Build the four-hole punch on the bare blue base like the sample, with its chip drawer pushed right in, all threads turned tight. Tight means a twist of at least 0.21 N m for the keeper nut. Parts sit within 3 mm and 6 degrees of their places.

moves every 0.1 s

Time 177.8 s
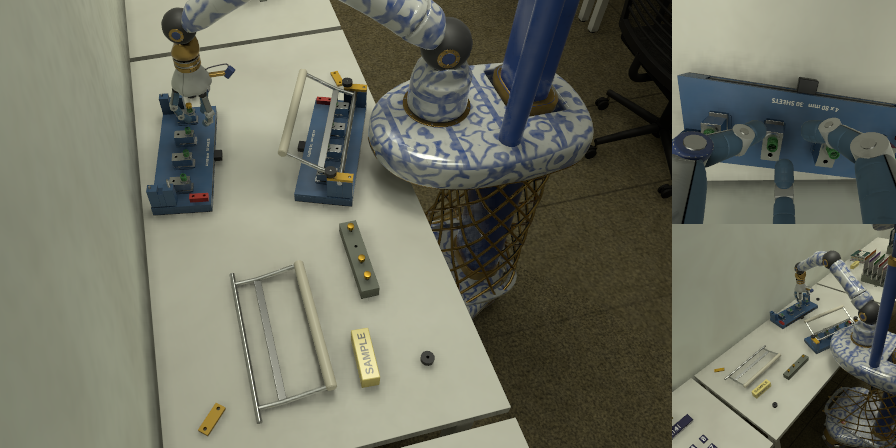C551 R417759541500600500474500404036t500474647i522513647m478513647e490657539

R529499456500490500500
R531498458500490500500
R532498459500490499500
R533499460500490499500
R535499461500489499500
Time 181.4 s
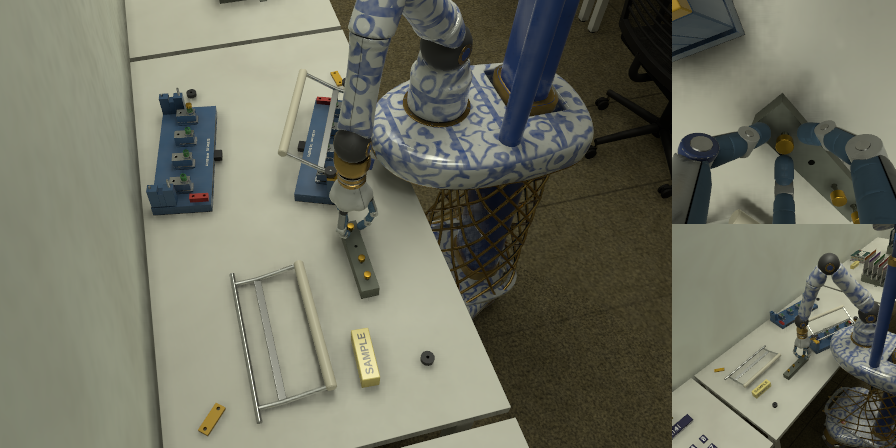C551 R507776472500600500557500418026t500479647i518511647m482511647e524639501

Rt500505500i496497500m505497500
Rt500505500i496497500m505497500
Rt500505500i495497500m505497500
Rt500505500i495497500m505497500
Rt500505500i495497500m505497500
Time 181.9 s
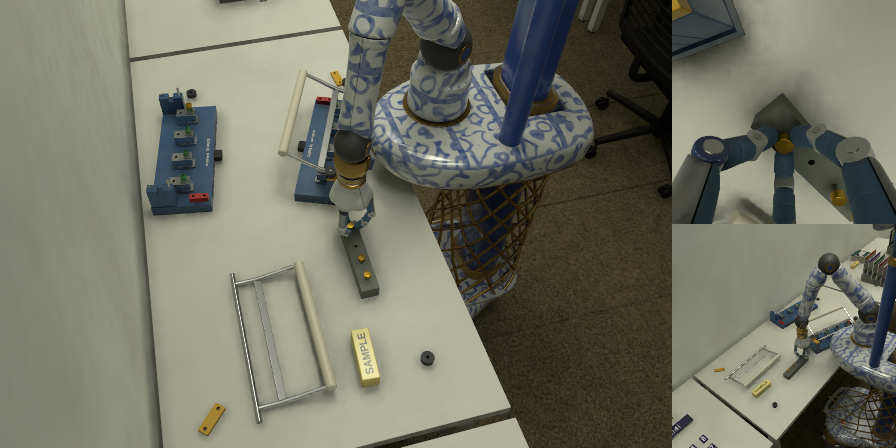C551 R507776472500600500557500418013t500486647i513507647m488507648e524639501

Rt500501500i498499499m502498499
Rt500505497i493496495m507496495
Rt500509495i488493492m512493492
R500499500t500511494i486492491m515492491
R500494500
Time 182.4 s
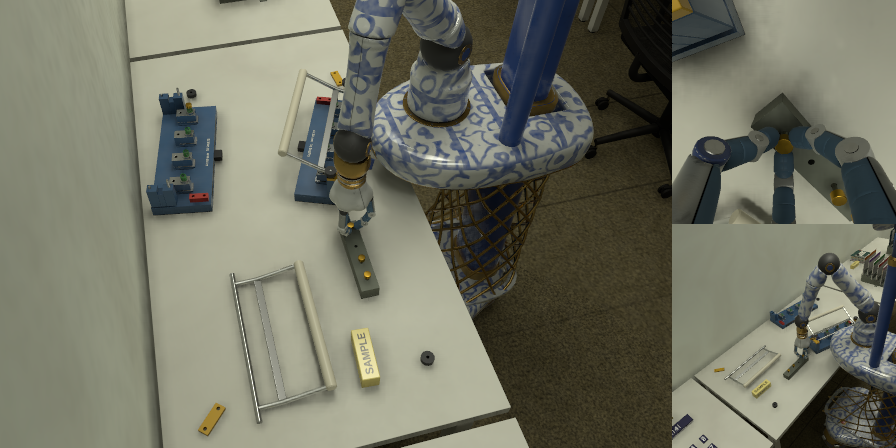C551 R507776472500600500557500418011t500487646i512507646m489506646e524639502

R500488500
R500485500i487492493
R500484500
R500482500
R500481500
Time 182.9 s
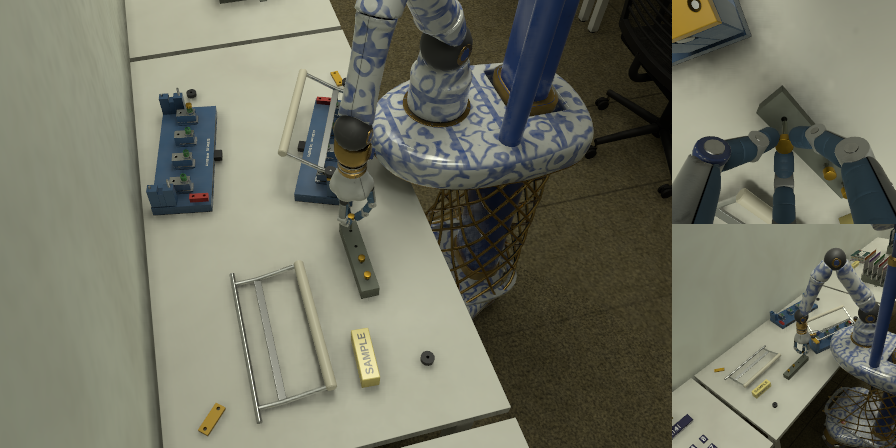C551 R507767472500600500557500418010t500487646i512507646m489506646e527634507

R500488501
hold
hold
R500497499
R500495500
